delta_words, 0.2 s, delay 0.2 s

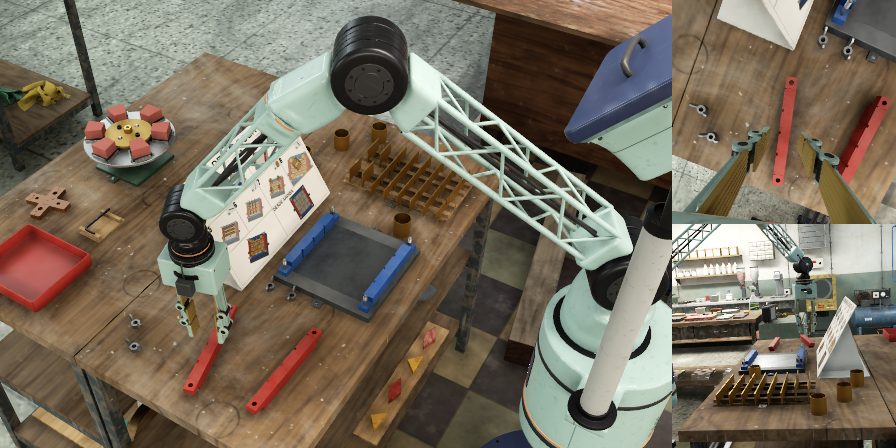R -285 1314 1086, 1 100 1, 96 -1 -28, 56. Base. Camera 1403, 0 68 73, 100 0 0

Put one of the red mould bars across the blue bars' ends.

R down 7 away 1 tipnear 1 B500500500
